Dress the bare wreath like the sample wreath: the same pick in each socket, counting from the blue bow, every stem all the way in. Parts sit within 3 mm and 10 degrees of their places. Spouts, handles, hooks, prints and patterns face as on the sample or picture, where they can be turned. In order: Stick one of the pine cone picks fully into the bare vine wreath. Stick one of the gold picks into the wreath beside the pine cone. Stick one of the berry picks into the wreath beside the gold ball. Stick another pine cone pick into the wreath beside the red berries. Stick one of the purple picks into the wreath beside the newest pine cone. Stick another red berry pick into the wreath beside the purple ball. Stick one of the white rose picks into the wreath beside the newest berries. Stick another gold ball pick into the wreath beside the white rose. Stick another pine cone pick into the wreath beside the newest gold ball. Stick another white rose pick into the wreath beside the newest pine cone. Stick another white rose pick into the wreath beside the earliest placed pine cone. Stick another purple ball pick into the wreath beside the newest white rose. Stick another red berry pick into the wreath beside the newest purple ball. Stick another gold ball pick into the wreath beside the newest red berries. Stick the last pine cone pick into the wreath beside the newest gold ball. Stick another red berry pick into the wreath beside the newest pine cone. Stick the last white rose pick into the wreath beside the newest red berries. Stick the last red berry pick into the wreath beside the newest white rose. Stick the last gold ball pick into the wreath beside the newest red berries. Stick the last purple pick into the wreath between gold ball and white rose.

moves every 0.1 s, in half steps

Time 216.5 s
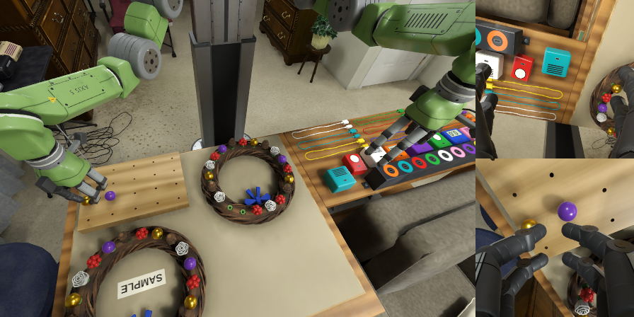C554 R413634313501600500599499488015t518484647i518515647m482516647r482484646e441581385 L604598333500600500412501452126t518574647i518426647m482426647r482574647e577552404

R448532507501508501500
R480534503499508501500
R499522501
R503506503
hold
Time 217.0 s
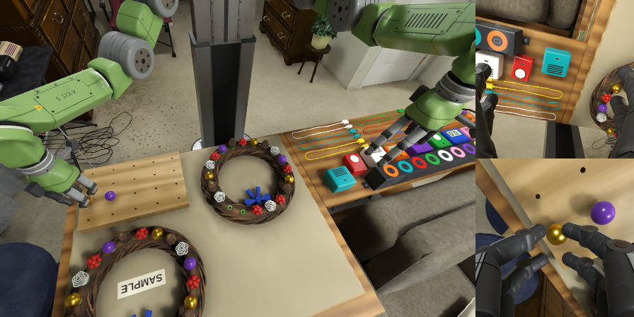C554 R406640314500600500599500484015t518484647i518515647m482516647r482484646e437581385 L604598333501600500412501452126t518574647i518426647m482426647r482574647e577552404

hold
hold
hold
R503498503
R506498503
hold
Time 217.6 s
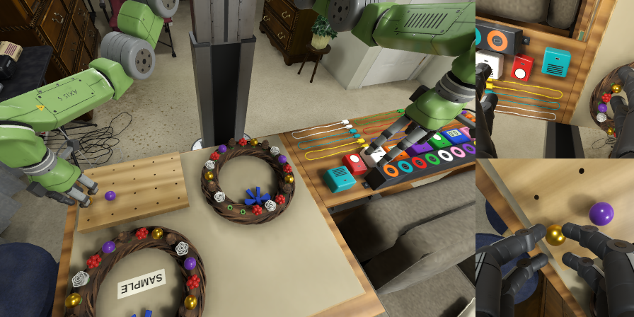C554 R407640314500600500599500484015t518484647i518515647m482516647r482484646e438581385 L604598333501600500412501452126t518574647i518426647m482426647r482574647e577552404

hold
R501496504
hold
R500506503
R501520501
R503526503
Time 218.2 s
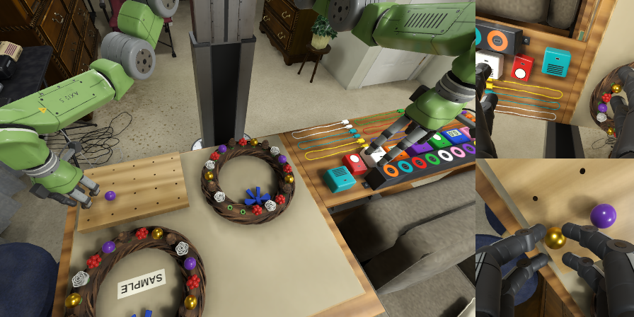C554 R407643314500600500599500484015t518484647i518515647m482516647r482484646e438581385 L604598333501600500412501452126t518574647i518426647m482426647r482574647e577552404

R503526503
R500518503t500506500i500495500m500495500r500504500
R500510503
R500504503t500506500i500495500m500494500r500504501
Rt500506500i500494500m500494500r500505501
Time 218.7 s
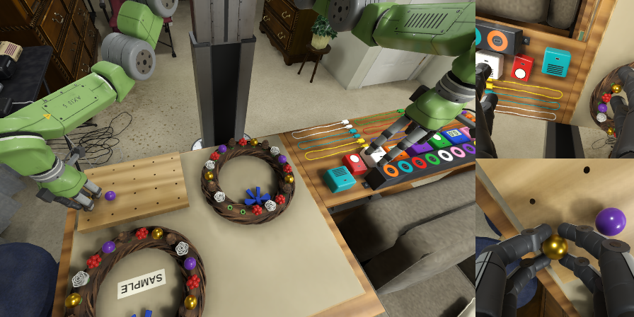C554 R407647314500600500599500484004t518490647i518511647m482511647r482488647e438582385 L604598333501600500412501452126t518574647i518426647m482426647r482574647e577552404

Rt500506500i500495500m500494500r500505500
Ri500494500m500494500r500506500
Rt500502499i500497499m500497499r500503499
Rt500505497i500493497m500494497r500506497
R503490503i500493497m500494497r500507497
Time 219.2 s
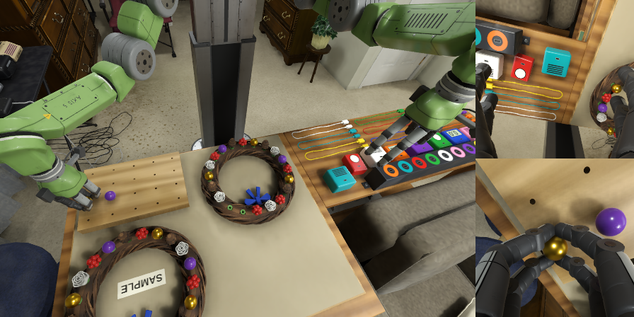C554 R407647314500600500599500484000t518494647i518507647m482506647r482493646e438582385 L604598333501600500412501452126t518574647i518426647m482426647r482574647e577552404

R503474503t500506498i500493497m500494497
R501454504m500494498
R500436503e500496494
R508422503e500494492
R523412503e506488489
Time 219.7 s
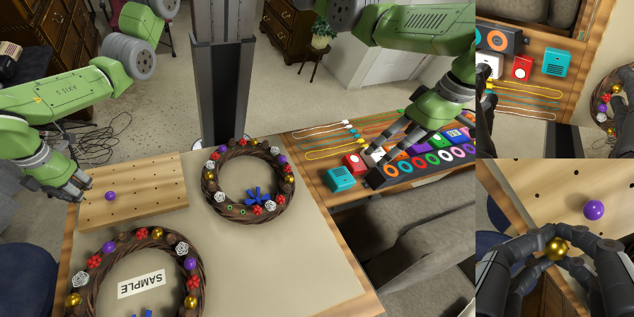C554 R408632314500600499599500484000t518495647i518507647m482506647r482493647e438582385 L604598333501600500412501452126t518574647i518426647m482426647r482574647e577552404

R548424500e518490490
R579454497e533500493
R603480498e544510499
R609492498
R607498500
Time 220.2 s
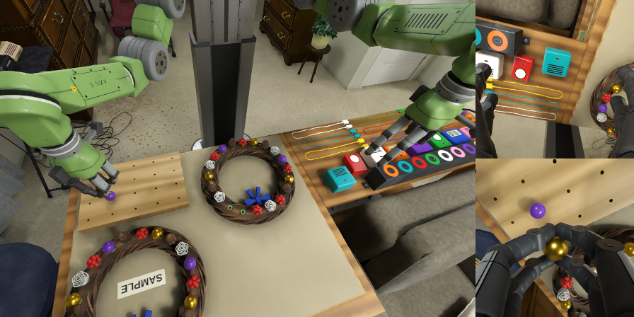C554 R431624313499600499599501484000t518495647i518507647m482506647r482493647e447583385 L604598333501600500412501452126t518574647i518426647m482426647r482574647e577552404

R607498500
R606498498
R606498498
R606498498
R607498500
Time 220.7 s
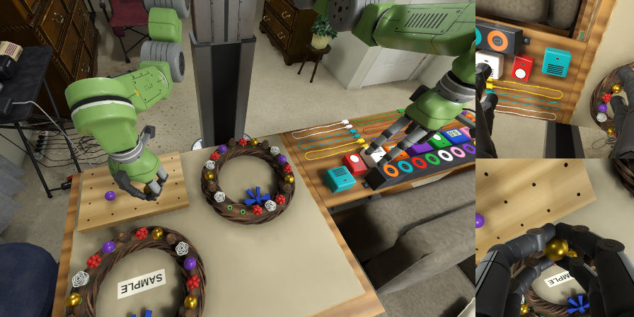C554 R459624312499600500599501484000t518495647i518507647m482506647r482493647e459585386 L604598333501600500412501452126t518574647i518426647m482426647r482574647e577552404

R609498498
R606498498
R606498498
R605496497
R606496498500498497500
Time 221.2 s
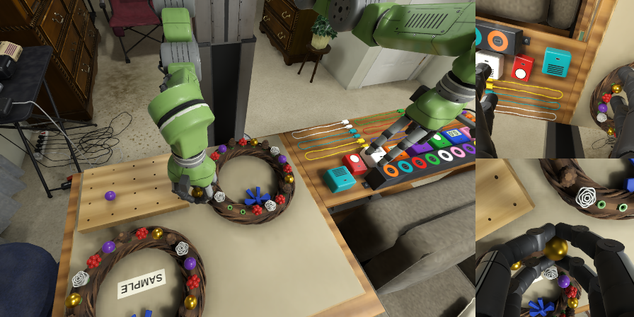C554 R488624311499600500599501484000t518495647i518507647m482506647r482493647e471583384 L604598333501600500412501452126t518574647i518426647m482426647r482574647e577552404

R605498500
R603498498
R600498498
R582504500
R555514501
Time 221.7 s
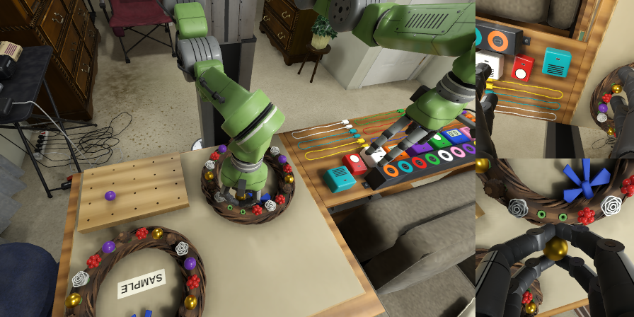C554 R513625310500600500599500484000t518495647i518507647m482506647r482493647e483578380 L604598333500600500412500452126t518574647i518426647m482426647r482574647e577552404

R528516503
hold
hold
R496498501
hold
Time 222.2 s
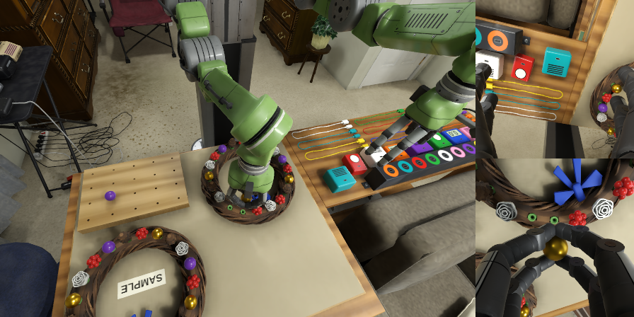C554 R515627310500600500599500484000t518495647i518507647m482506647r482493647e484577380 L604598333500600500412500452126t518574647i518426647m482426647r482574647e577552404

hold
hold
hold
R496498501
hold
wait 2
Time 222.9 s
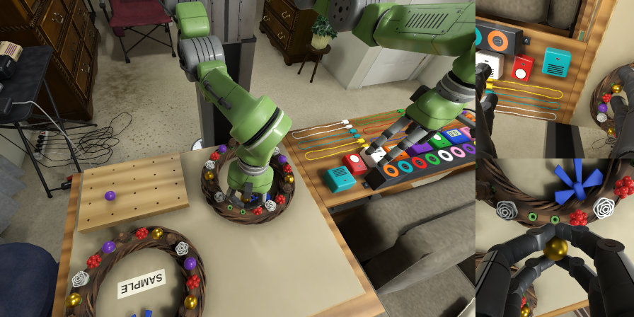C554 R515627310500600500599500484000t518495647i518507647m482506647r482493647e484577380 L604598333500600500412500452126t518574647i518426647m482426647r482574647e577552404

R499516504
R499534504t500504498i500494498m500495498r500505498
R499546504
R499546501
R499538501
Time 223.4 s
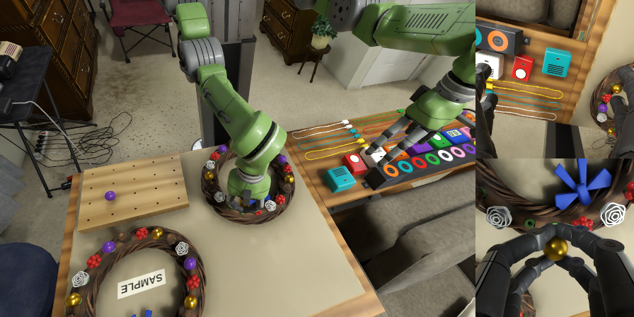C554 R515636310500600500599500484000t518495647i518507647m482506647r482493647e484579381 L604598333500600500412500452126t518574647i518426647m482426647r482574647e577552404

R500526503
R499514504
R497506503i500495498m500496499r500504499
R497502503t500500499i500498498m500499499r500501499
Rt500494499i500504499m500505499r500496499
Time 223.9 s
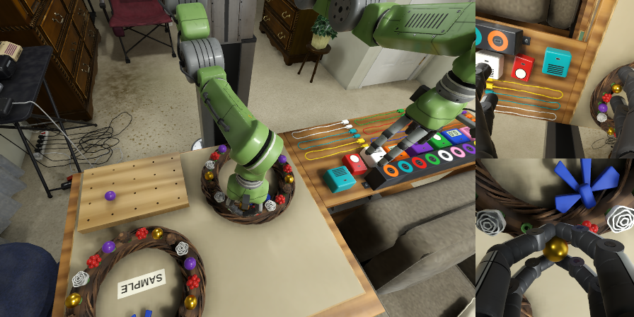C554 R515640310500600500599500484000t518495647i518507647m482506647r482493647e484579381 L604598333500600500412500452126t518574647i518426647m482426647r482574647e577552404

Rt500490500i500508500m500509500r500492500
Ri500508500r500492500
Ri500507500m500508500
hold
Ri500501500m500502500
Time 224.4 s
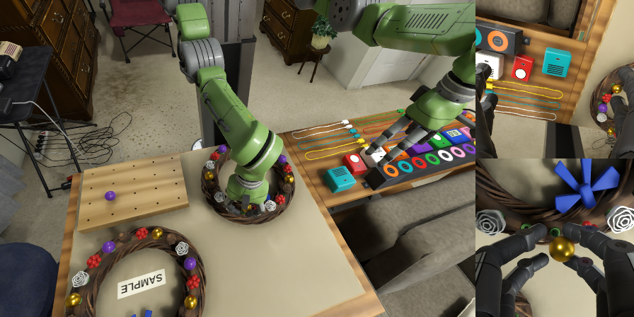C554 R515640310500600500599500484015t518485647i518516646m482516646r482485646e484579381 L604598333500600500412500452126t518574647i518426647m482426647r482574647e577552404

Rm500499500
Rm500499500
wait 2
R499480501
R500462500t500503500i500498500m500498500r500502500
R501456487t500506500i500495500m500495500r500505500
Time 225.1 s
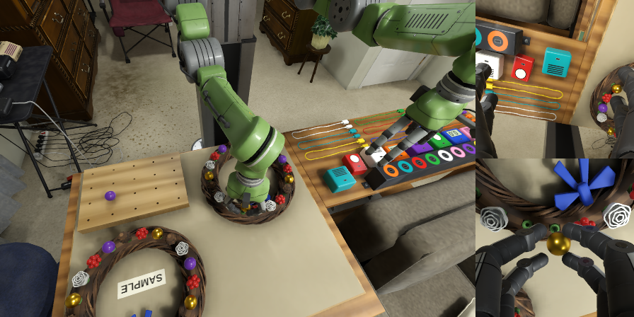C554 R515636310500600500599500484014t518485647i518516646m482515646r482485646e484579381 L604598333500600500412500452126t518574647i518426647m482426647r482574647e577552404

R503464475
R501480479t500506500i500495500m500495500r500505500
R499496490t500506500i500495500m500495500r500505500
R499508499t500505500i500495500m500495500r500505500
R499514501i500495500m500495500r500505500
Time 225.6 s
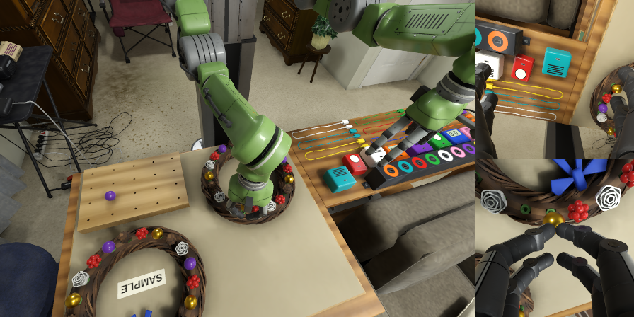C554 R515633305500600500599500484000t518494647i518509647m482508647r482492647e485574377 L604598333500600500412500452126t518574647i518426647m482426647r482574647e577552404

R494518506t500502499i500498499m500499499r500502499
R489522509t500506497i500493497m500494497r500506497
R489528506t500507497i500491496m500492496r500508496
R493528504t500507497
R497524503t500507497i500490496m500491496r500509496
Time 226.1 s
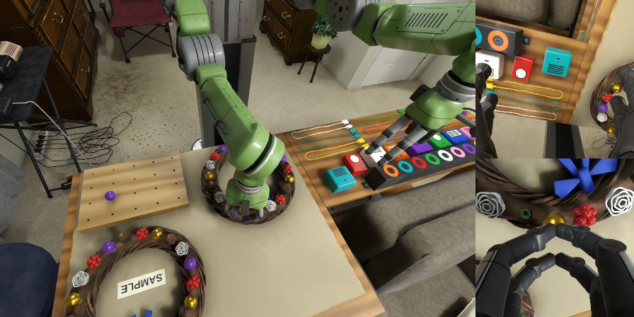C554 R514638306501600500599500484000t518496647i518507646m482506646r482494646e484575377 L604598333500600500412500452126t518574647i518426647m482426647r482574647e577552404

R497520503t500508496i500489495m500490495r500510495
R499512504t500509496i500488495m500489495r500511495
Ri500487495
Rm500489495r500511495
hold
hold
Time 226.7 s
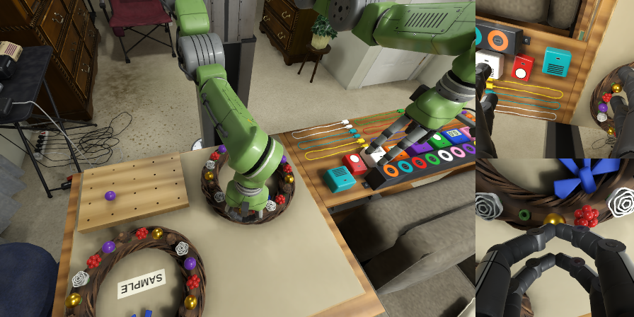C554 R514639306501600500599499484000t518495647i518507646m482506645r482494646e484575377 L604598333500600500412500452126t518574647i518426647m482426647r482574647e577552404

R497512506
R497514506
R497516506
R497518506
hold
hold
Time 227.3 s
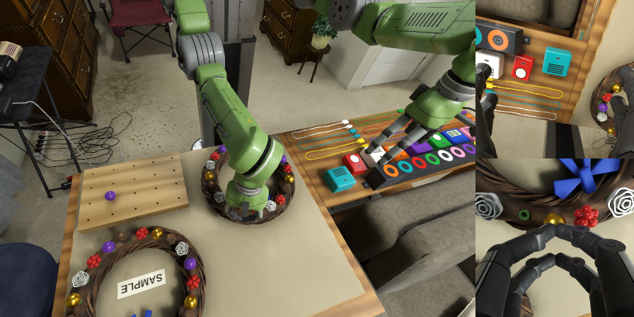C554 R514639306501600500599499484000t518495647i518507646m482506645r482494646e484575377 L604598334500600500412500452126t518574647i518426647m482426647r482574647e577552404

R497498506
R492480506
R466462506499504501500t500504497i500493496m500494497r500506497
R432456511499508501500t500495499i500502499m500503500r500497500
R405472519500510500500t500490500i500508500m500509501r500491501
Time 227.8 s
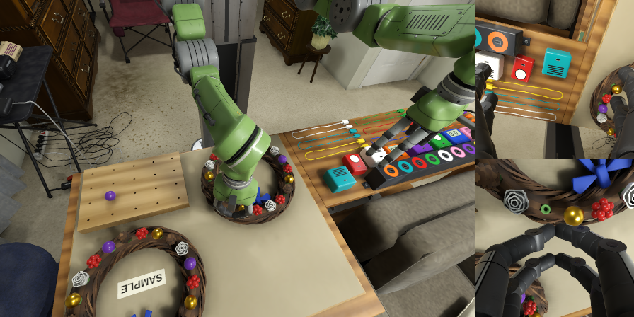C554 R505633307500600500598500481000t518493646i518507645m482507646r482493646e481578379 L604598333500600500412500452126t518574647i518426647m482426647r482574647e577552404

R390488520500510500500t500490501i500509501m500509501r500491501
R383496519500510500500t500493501i500507501
R381500517501510501500
R384502517501510501500
R387500517501510501500r500499500
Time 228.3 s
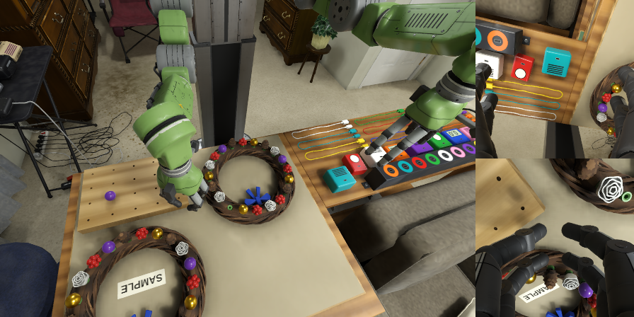C554 R475632311501600500596499472014t518484647i518515646m482515647r482485647e467586386 L604598333500600500412500452126t518574647i518426647m482426647r482574647e577552404

R385498519501510501500
R384498520500510500500
R384498520500510500500
R385498519500510503500
R387498517500510503500
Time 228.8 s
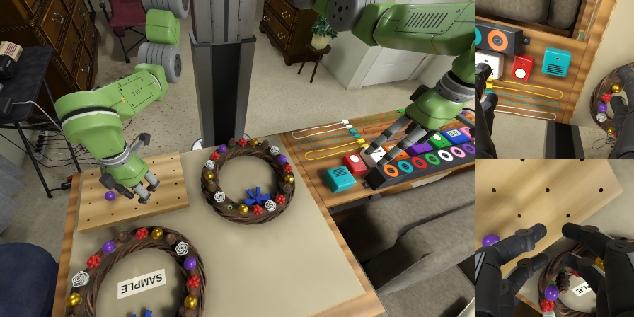C554 R444632315500600500593499463015t518484647i518515646m482515647r482484647e455588390 L604598333500600500412500452126t518574647i518426647m482426647r482574647e577552404

R387502517501510501500
R391510516501508501500
R402518516499508501500
R438530511499510501500
R473538507500510500500
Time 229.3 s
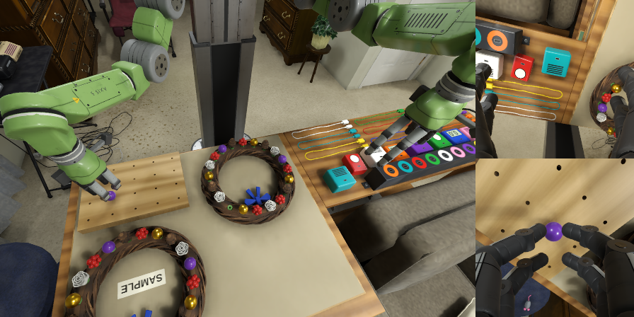C554 R421638318501600500590499456015t518484647i518515646m482515647r482484647e445588391 L603598333501600500412501452126t518574647i518426647m482426647r482574647e577552404

R496526504
R501506501499502501500
hold
R503498503
R503500503
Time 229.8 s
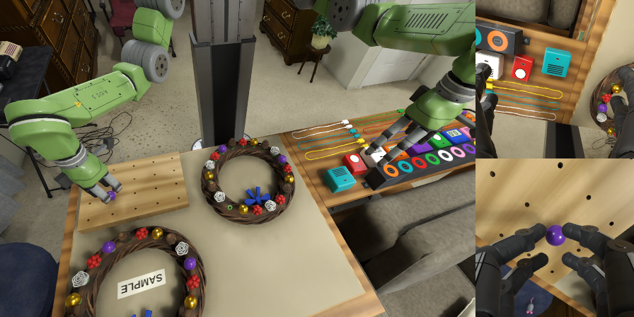C554 R421640318500600500589499454015t518484647i518515646m482515647r482484647e445588391 L604598333500600500412501452126t518574647i518426647m482426647r482574647e577552404

R500512503
R500524503
R500528503
R501524501t500503500i500497500m500497500r500503500
R503516503t500506500i500495500m500495500r500505500
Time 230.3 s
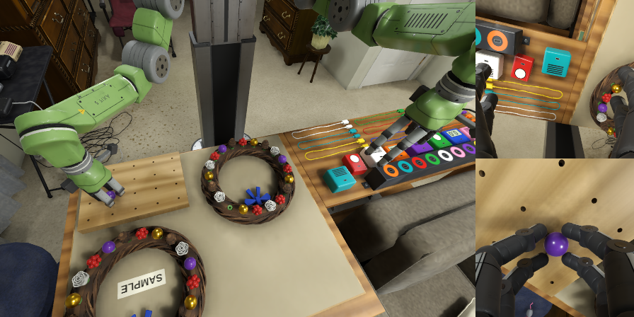C554 R421646318501600500589499454012t518486647i518514647m482514647r482485647e445589392 L604598333500600500412501452126t518574647i518426647m482426647r482574647e577552404

R501506504r500505500
R500500503t500506500i500495500m500495500r500505500
Rt500506500i500495500m500495500r500505500
Rt500506500i500495500m500495500r500505500
Ri500495500m500495500r500505500
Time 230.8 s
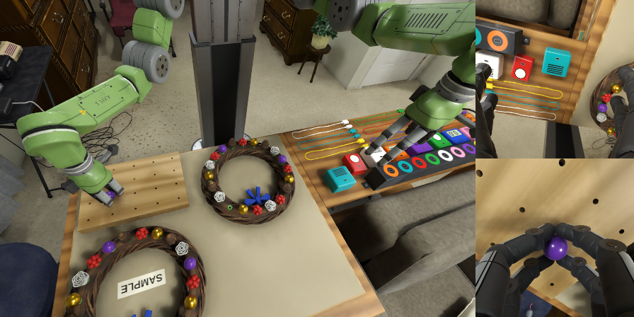C554 R421647318500600500589499454000t518494647i518509647m482508647r482492647e445589392 L604598333500600500412501452126t518574647i518426647m482426647r482574647e577552404

Rt500503498i500496498m500496498r500504498
R503496503i500495497m500495497r500504497
R501484504t500505498i500493497m500493497r500507497
R500466503
R500444503i500493498
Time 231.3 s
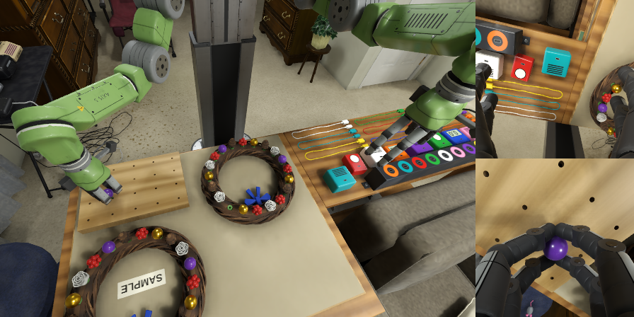C554 R421642318500600500589499454000t519495647i518508647m482507647r482494647e445589392 L604598333501600500412501452126t518574647i518426647m482426647r482574647e577552404

R503430503
R516416501
R534414500
R565438497e524492484
R589468496e535500490
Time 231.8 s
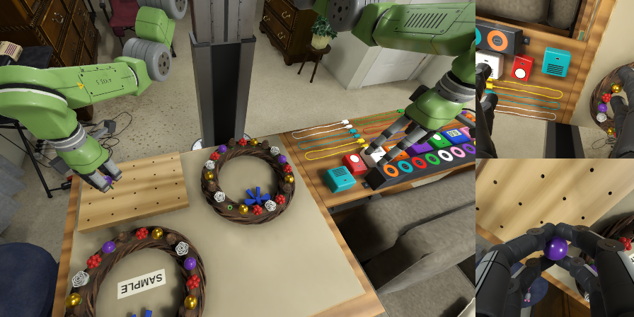C554 R430625318500600499589499454000t519495647i518508647m482507647r482494647e447586390 L604598333501600500412501452126t518574647i518426647m482426647r482574647e577552404

R605490497e544504496
R607494494e544502496
R609498496e544502496
R606498496e541502493
R605498497
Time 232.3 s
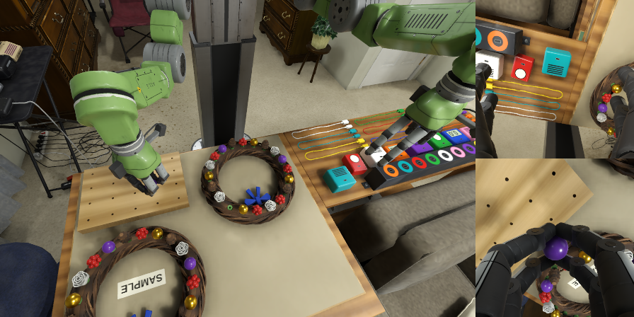C554 R459624316500600500589500454000t519495647i518508647m482507647r482494647e458587389 L604598333500600500412501452126t518574647i518426647m482426647r482574647e577552404

R605498497
R605498497
R606498496
R606498496
R603496496
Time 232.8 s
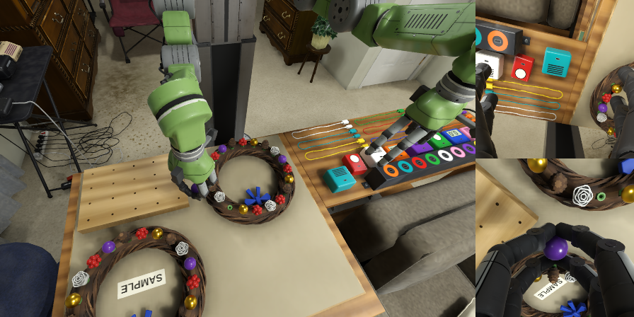C554 R487624314500600500589500454000t519495647i518508647m482507647r482494647e470586387 L604598333500600500412501452126t518574647i518426647m482426647r482574647e577553404

R600498496
R593500497
R569508498
R541516501
R516512501
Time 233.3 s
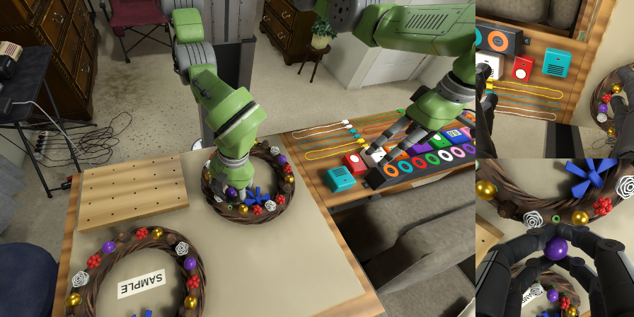C554 R506627313500600500589500454000t519495647i518508647m482507647r482494647e479583384 L604598333500600500412500452126t518574647i518426647m482426647r482574647e577553404

R501504501
hold
hold
R499516504500498500500
R500534503i500494498m500495498r500505498
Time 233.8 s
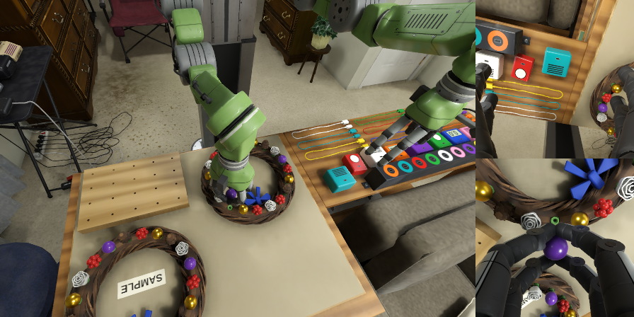C554 R506630313500600500589500455000t519495647i518508647m482507647r482494647e479583384 L604598333500600500412500452126t518574647i518426647m482426647r482574647e577553404

R500546503
R499546501t500504498
R497540503
R497524503
R499512504r500504498
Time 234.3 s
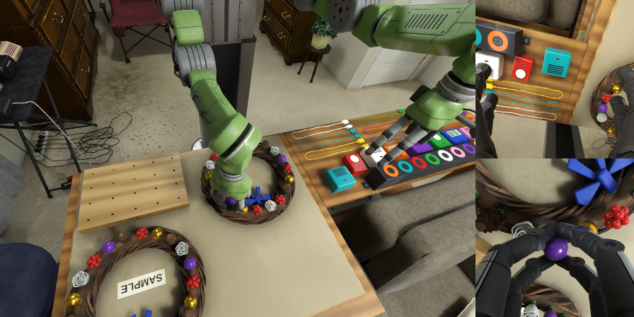C554 R506639313500600500589500455000t519495647i518508647m482507647r482494647e479585385 L604598333500600500412500452126t518574647i518426647m482426647r482574647e577553404

R499506504i500495498m500496499
Rt500500499i500498498m500499499r500501499
Rt500494500i500504499m500505500r500495500
R499500501t500490500i500507500m500508500r500491500
Ri500508500m500508500
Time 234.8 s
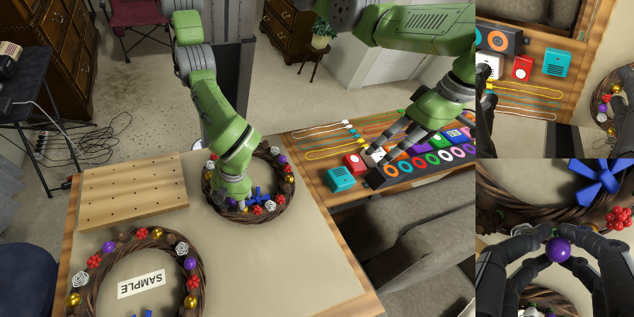C554 R506640313500600500589500455007t519488647i518512647m482511647r482489646e479585386 L604598333500600500412500452126t518574647i518426647m482426647r482574647e577553404

Rm500506500
Ri500503500
hold
hold
hold
R500480503
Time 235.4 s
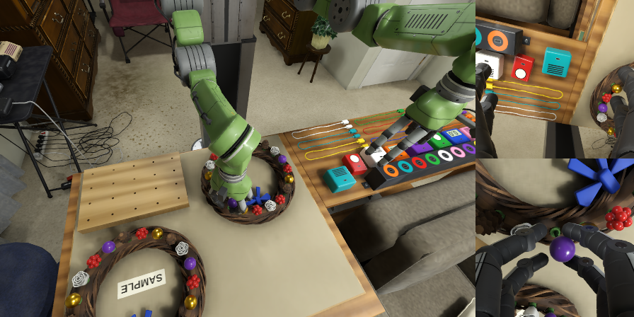C554 R505640313500600500589500455014t519485647i518516647m482516647r482485647e479585386 L604598333500600500412500452126t518574647i518426647m482426647r482574647e577553404

R500462500t500504500i500497500m500497500r500503500
R497456486t500506500i500495500m500495500r500505500
R494464475
R494480477t500506500i500495500m500495500r500505500
R494496489t500506500i500495500m500495500r500505500
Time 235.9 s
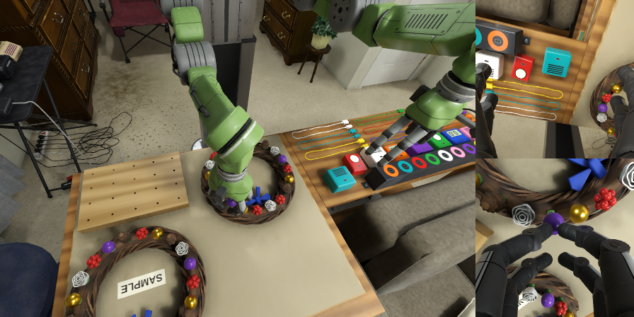C554 R505632309500600500589500455002t519492647i518510647m482510647r482490647e479581381 L604598333500600500412500452126t518574647i518426647m482426647r482574647e577553404

R496508499i500495500m500495500r500505500
R497514503i500495500m500495500r500505500
R496520507t500504498i500495498m500496498r500504498
R493524510t500506497i500491496m500493497r500507497
R492528508t500507497i500490496m500492496r500508496
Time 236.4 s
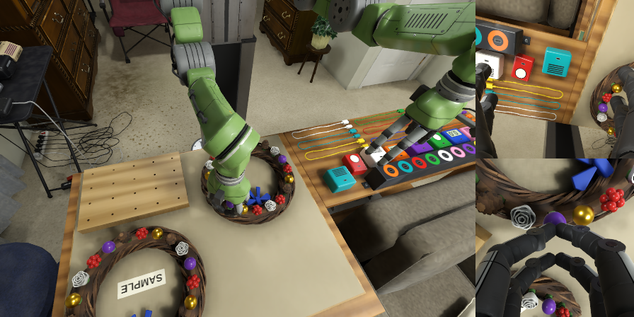C554 R504636309500600500589500455000t519495647i518507647m482506646r482494646e479582382 L604598333500600500412500452126t518574647i518426647m482426647r482574647e577553404

R494528506t500508497i500489496m500491496r500509496
R497524503t500508496i500488495m500489495r500511495
R497520503t500509495i500487494m500488494r500512494
R499514504t500510495i500486493m500487494r500513494
Ri500486494
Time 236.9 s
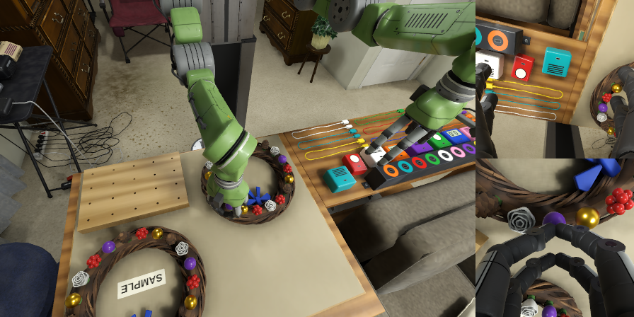C554 R504639309501600500589499455000t519495646i518507646m482506646r482495646e478583382 L604598333500600500412500452126t518574647i518426647m482426647r482574647e577553404

hold
hold
R499494504
R497474506t500509496i500487494m500488494r500512494
R497440506t500497500i500499499m500501499r500499499
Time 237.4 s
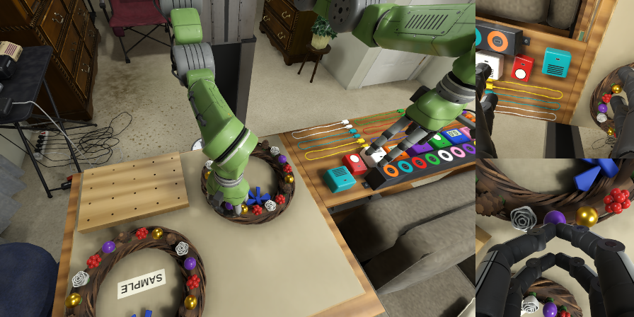C554 R503636309500600500589500455000t519496646i518507646m482506646r482494646e478583382 L604598333500600500412500452126t518574647i518426647m482426647r482574647e577553404

R496418513t500475502i500523501m500524502r500476502
R489418542t500463501i500537501m500537501r500460501
R483432568t500462499i500539500m500539500r500461500
R482458572m500526499r500475499
R483476565
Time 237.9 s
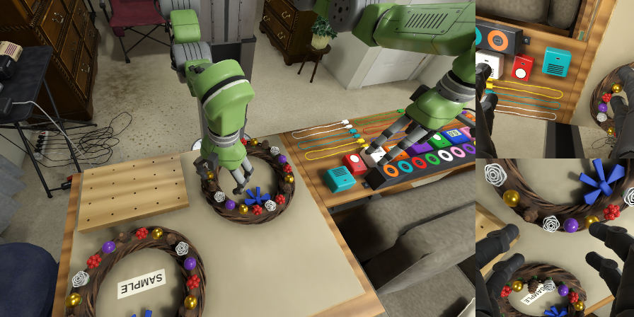C554 R500620322501600499589499455075t519454646i518546647m482545647r482455647e476586389 L604598333500600500412500452126t518574647i518426647m482426647r482574647e577553404

R485486561t500497500
R483486568
R477480585
R475476599r500499500
R473476603
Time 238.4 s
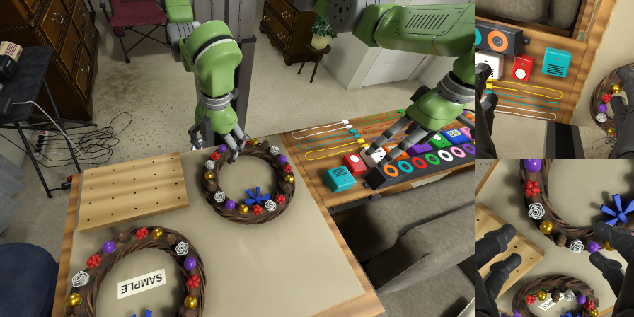C554 R495615343500600499589499455080t519452647i518548646m482548647r482453647e470581408 L604598333500600500412500452126t518574647i518426647m482426647r482574647e577552404

R475480591e473470581 Le500502497
R482486566
R490494541
R496500518
hold
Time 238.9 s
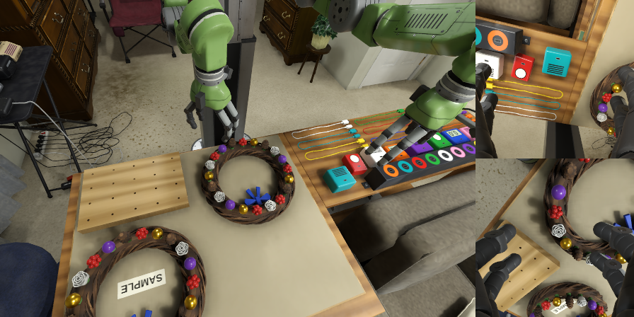C554 R492612355500600499589500455080t519452647i518548646m482548647r482452647e465578423 L604598333500600500412500452126t518574647i518426647m482426647r482574647e577553404

hold
hold
hold
hold
R499500504
